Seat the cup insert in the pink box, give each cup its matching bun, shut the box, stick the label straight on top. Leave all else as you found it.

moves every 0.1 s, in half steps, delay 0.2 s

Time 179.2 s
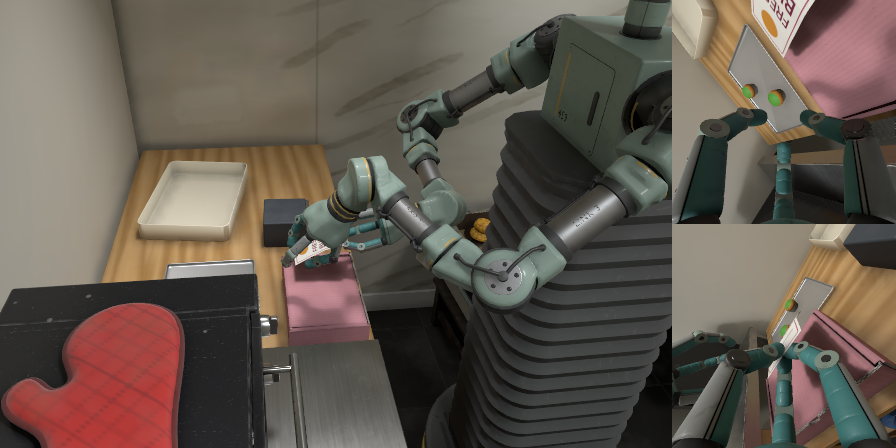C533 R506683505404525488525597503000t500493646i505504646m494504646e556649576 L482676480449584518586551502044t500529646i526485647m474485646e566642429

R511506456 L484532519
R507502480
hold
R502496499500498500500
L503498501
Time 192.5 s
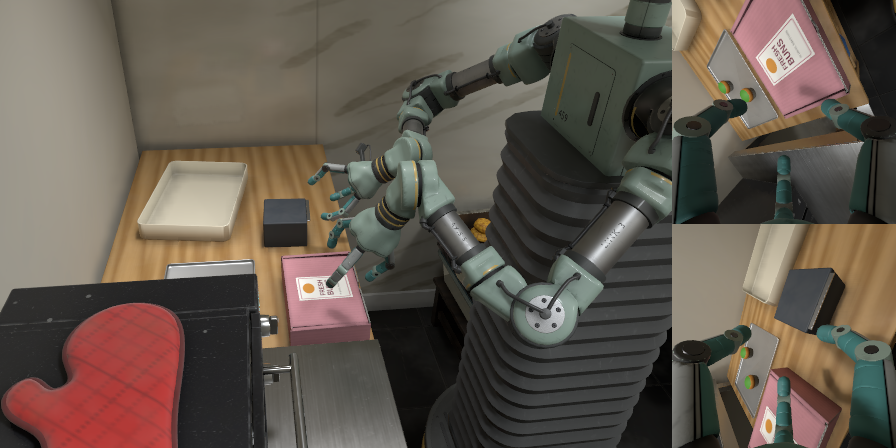C533 R497680547420557518556582488084t500450647i543525646m457525647e560638604 L507670467454586519589545510093t500555646i547473647m453473647e580647411

hold
hold
hold
hold
hold
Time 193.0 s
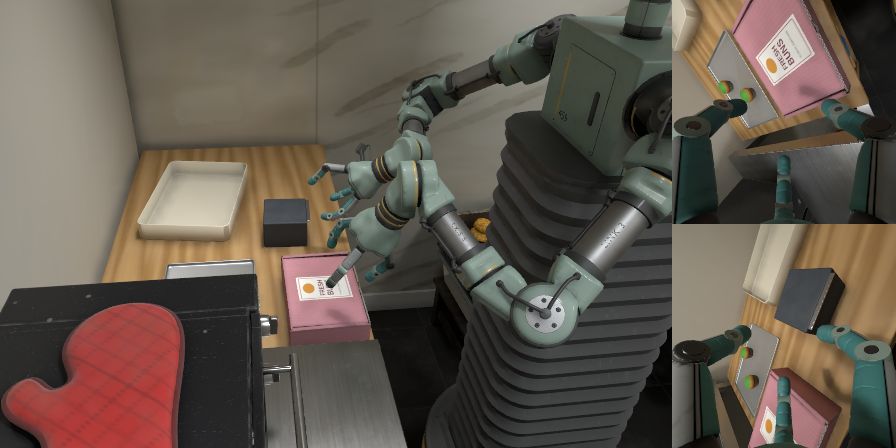C533 R496680547420557518556582488084t500450647i543525646m457525647e560638604 L507670467454587519589545510093t500555646i547473647m453473647e580648411

done
